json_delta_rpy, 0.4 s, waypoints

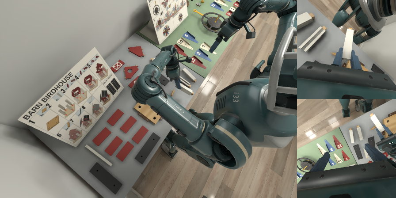R 331 -180 302, 0 0 -100, 0 100 0, 110. L 332 28 112, -63 -6 -77, -51 78 36, 23. Base. Camera 213 465 819, 22 -32 -92, -66 -75 10

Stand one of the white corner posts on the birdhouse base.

{"right": {"position": {"x": -0.3, "y": 0.1, "z": 0.3}}, "left": {"position": {"x": -13.0, "y": 29.5, "z": 6.4}, "rotation": {"roll": 18.9, "pitch": -11.4, "yaw": 10.1}, "grip": 0.00}, "base": {"forward": -0.2, "left": 0.0, "turn_left": 0.0}}
